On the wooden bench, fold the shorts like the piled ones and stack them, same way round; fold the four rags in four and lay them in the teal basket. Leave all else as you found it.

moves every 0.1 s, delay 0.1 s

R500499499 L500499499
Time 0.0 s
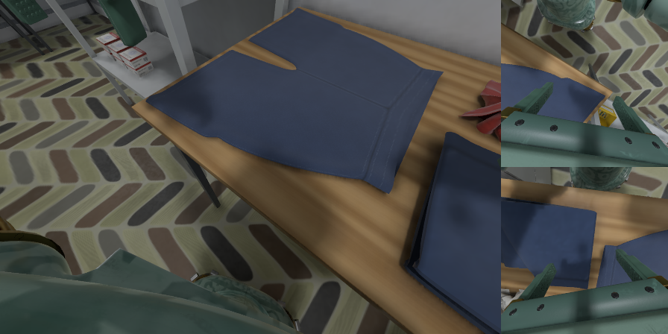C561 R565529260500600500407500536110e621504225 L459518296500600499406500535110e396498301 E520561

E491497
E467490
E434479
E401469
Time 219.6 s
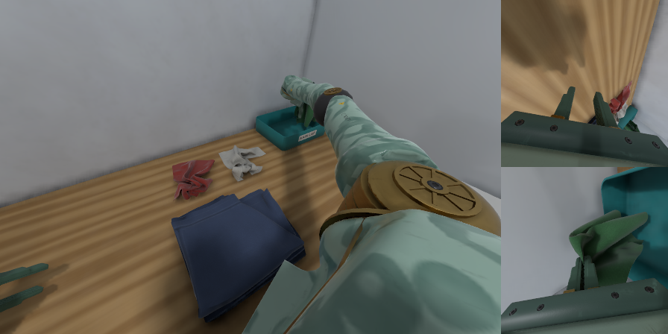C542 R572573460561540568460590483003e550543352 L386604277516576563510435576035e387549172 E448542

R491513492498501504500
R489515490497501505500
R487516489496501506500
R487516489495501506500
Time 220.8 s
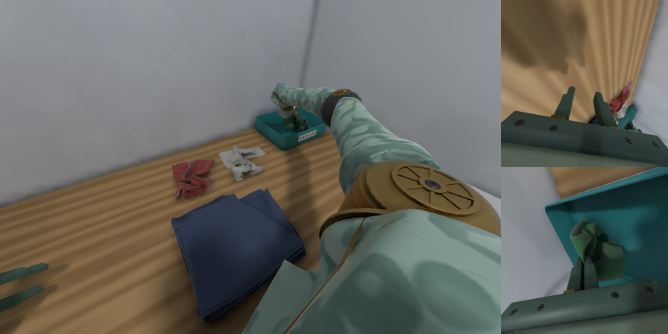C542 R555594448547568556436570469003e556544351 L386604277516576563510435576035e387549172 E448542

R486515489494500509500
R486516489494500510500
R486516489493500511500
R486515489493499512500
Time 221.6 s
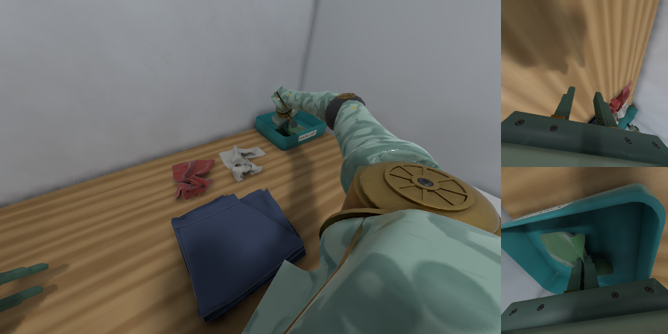C542 R542608439522588541419540457003e558546350 L386604277516576563510435576035e387549172 E448542

R496503497498499504500
R499501498
R500500499500500501500
hold
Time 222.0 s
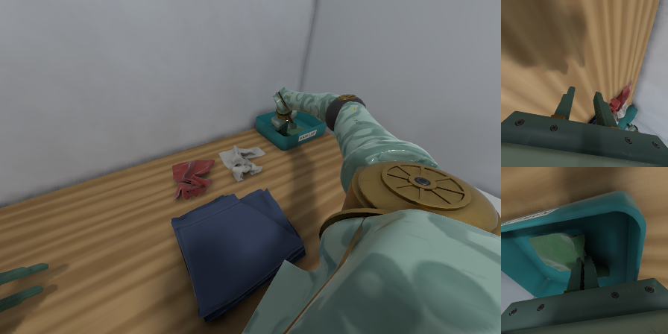C542 R541609438517590539418535455003e558546350 L386604277516576563510435576035e387549172 E448542

hold
R497503497497499503500
R493508494495498506500
R492510493495498507500
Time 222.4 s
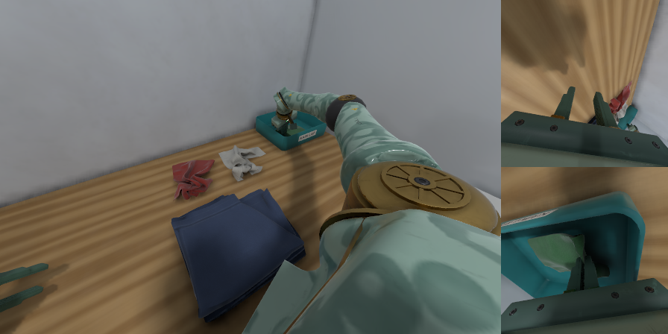C542 R540610437515591537417532454003e558546350 L386604277516576563510435576035e387549172 E448542

R493509493496498507500
R495505496497499505500
hold
hold
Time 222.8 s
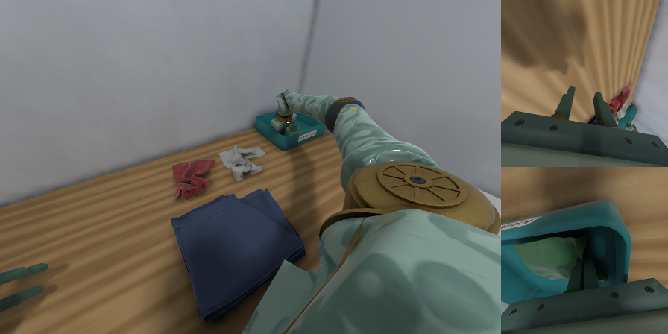C542 R537614435506595532416522450003e558548350 L386604277516576563510435576035e387549172 E448542

hold
R501499500500500500510
R502498500500500500514
R503497501
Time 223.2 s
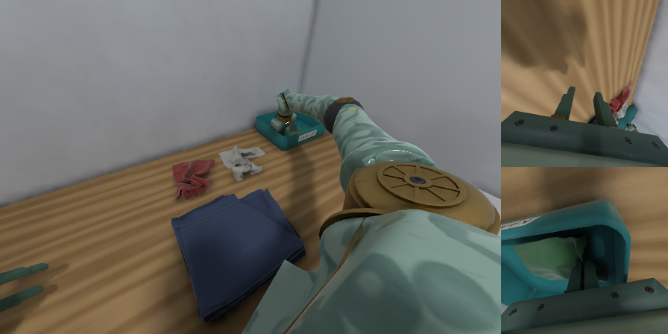C542 R537614435506595532416522450016e557548350 L386604277516576563510435576035e387549172 E448542

R503495501500500500503
R502490499
R502484497500500500504
R502479497
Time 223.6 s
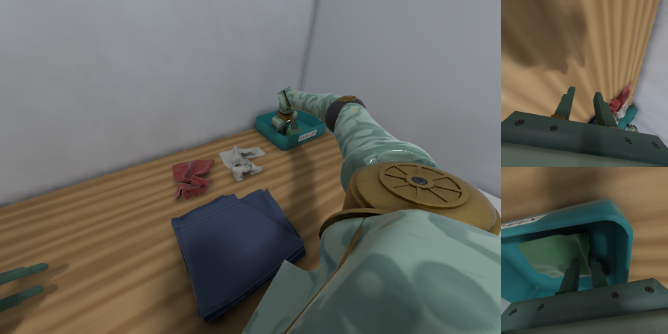C542 R538610435506595532416522450024e558547350 L386604277516576563510435576035e387549172 E448542

R502477497501499500500
R504475498502497498500
R506472500502495497505
R509470503502494497500
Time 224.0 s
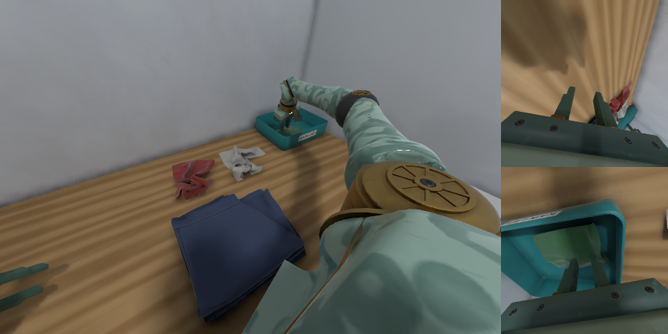C542 R540600434506594534418524448029e563543348 L386604277516576563510435576035e387549172 E448542

R512469505502494497500
R512473505502495497500
R509480504502497498500
R504489503501499499500
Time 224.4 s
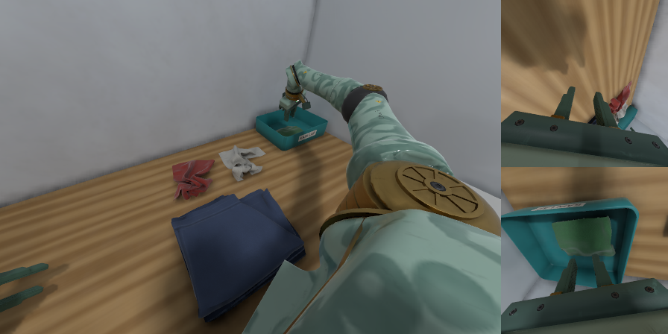C542 R544588436507593537423529443029e566540348 L386604277516576563510435576035e387549172 E448542

hold
R500499500
hold
R500499499500499500500
R498499498499496499500
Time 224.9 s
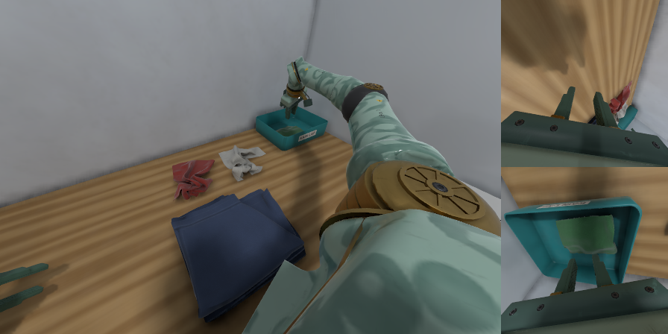C542 R545586436508592537424530442029e566539348 L386604277516576563510435576035e387549172 E448542

R496498496498492498500
R494497493497488497500
R493497491496485496500
R492497490495483496500
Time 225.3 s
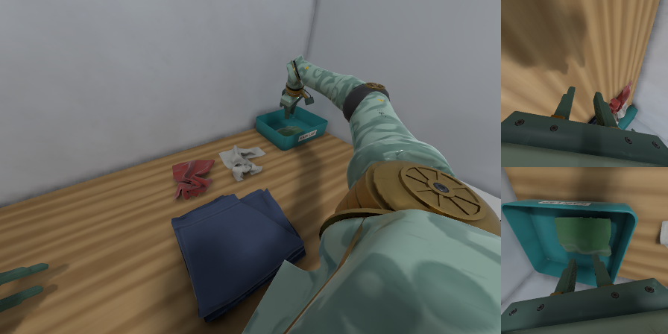C542 R543585434506593535434530431029e566539347 L386604277516576563510435576035e387549172 E448542

R491497490495483496500
R491498490496483496500
R491498490496483496500e500495501
R491498490495483496500
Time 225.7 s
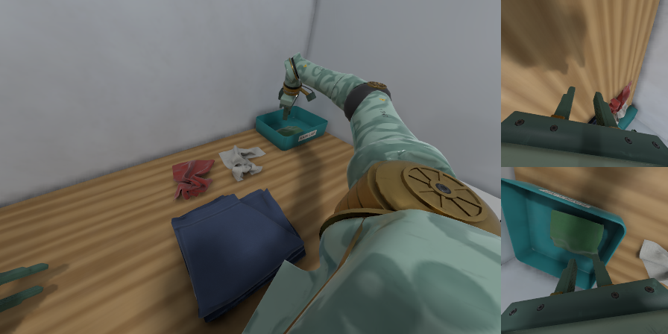C542 R539584430503595530456528415029e567538347 L386604277516576563510435576035e387549172 E448542

R490498491495482496500
R490499491495482496500
R490499490495483496500
R490499489495483495500
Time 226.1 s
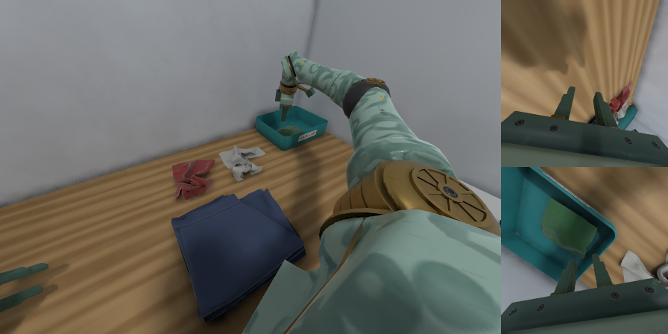C542 R534584426501597524483524404029e565537348 L386604277516576563510435576035e387549172 E448542

R491500490496483496500
R490500490496483496500
R490500490496483496500
R488501489496482498500
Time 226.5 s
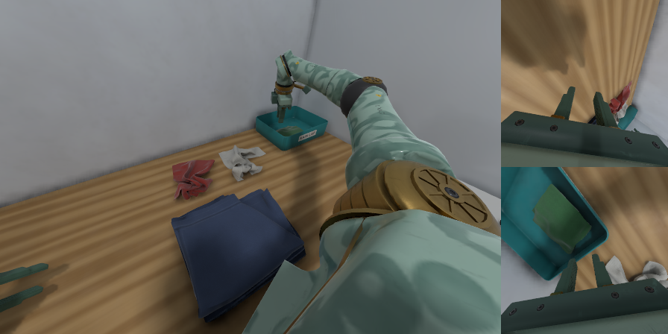C542 R529584421502598518513517402029e563536348 L386604277516576563510435576035e387549172 E448542

R487503488496482499500
R486505488497482499500
R484508487498482499500
R484510486497482499500
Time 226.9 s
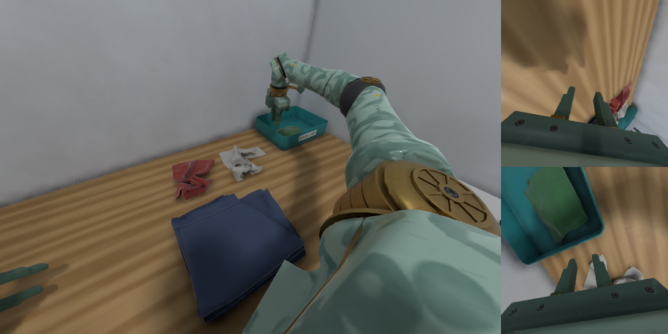C542 R524586417500599514536513408029e563536348 L386604277516576563510435576035e387549172 E448542

R485511486497482499500
R485513487497482499500
R486514487497482499500
R487515488497482499500
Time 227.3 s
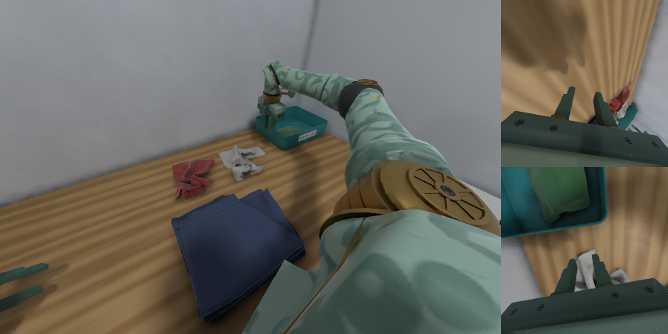C542 R517591411499600510561508421029e563537349 L386604277516576563510435576035e387549172 E448542

R489515490497482500500
R491516492497482500500
R492516493498482499500
R495517496498482499500
